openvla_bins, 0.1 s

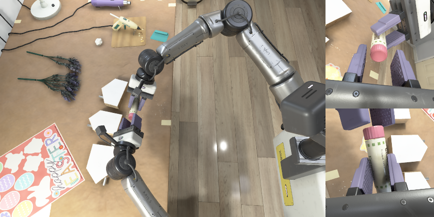R -102 -15 855, -36 83 43, -93 -29 -21, 27. L -111 45 814, 11 -77 63, 81 -30 -51, 42. Camera 1676, -8 -41 -91

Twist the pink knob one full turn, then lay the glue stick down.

130 124 132 129 132 128 64 127 139 120 128 128 128 223
